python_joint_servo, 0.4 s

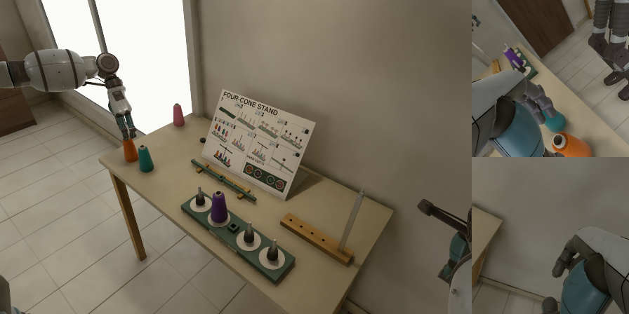R joints 87 68 -79 90 66 -49 28, 776 -497 242, -1 -1 -100, 100 0 -1, 20, tips 24 30 133, 25 87 135, 9 54 93. L joints 6 70 3 94 107 -83 -92, 465 559 146, 0 1 -100, 1 100 1, 58, tips 21 -18 153, 34 -97 155, 9 -97 154. Torso joints 521. Base. Camera 204 -492 789, 49 62 -61, 79 -61 1
right.servo_j([1.526, 1.189, -1.385, 1.563, 1.152, -0.856, 0.492])
right.gripper.move(0.020)
right.move_thumb(0.024, 0.030, 0.133)
right.move_index(0.025, 0.087, 0.135)
right.move_middle(0.009, 0.054, 0.093)
left.servo_j([0.113, 1.229, 0.050, 1.648, 1.864, -1.451, -1.601])
left.gripper.move(0.058)
left.move_thumb(0.021, -0.018, 0.153)
left.move_index(0.034, -0.097, 0.155)
left.move_middle(0.009, -0.097, 0.154)
torso.move(0.521)
base.move(0.000, 0.000, 0.000)

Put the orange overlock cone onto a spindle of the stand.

right.gripper.move(0.021)
right.move_thumb(0.024, 0.029, 0.133)
right.move_middle(0.009, 0.054, 0.092)
left.servo_j([0.144, 1.197, 0.004, 1.618, 1.833, -1.442, -1.624])
left.gripper.move(0.053)
left.move_thumb(0.021, -0.020, 0.153)
left.move_index(0.034, -0.095, 0.155)
left.move_middle(0.009, -0.095, 0.154)
